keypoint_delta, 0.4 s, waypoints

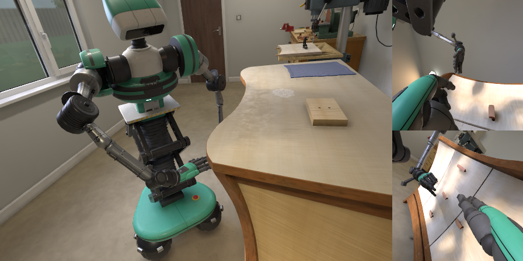R -72 608 735, 35 89 31, 66 -47 59, 30, tips 55 104 75, 27 144 97, 4 154 102, -17 141 102, -40 123 85. L 94 669 1021, 48 12 -87, 72 51 47, 71, tips 15 12 123, 15 -105 123, 6 -44 74, -10 -40 66, -21 -39 59. Camera 1292, -5 45 89, 99 12 0

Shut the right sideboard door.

done
